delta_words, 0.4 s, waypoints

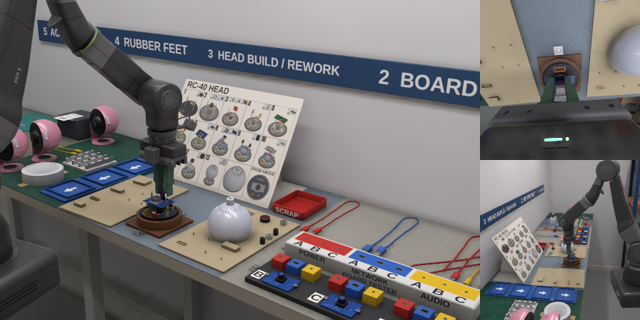R -175 512 1263, 0 100 0, 79 0 -61, 19. Base. Camera 596, 0 33 95, 100 -1 0

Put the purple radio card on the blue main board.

R left 1 down 6 near 1 tipaway 1 tipright 1 close 6
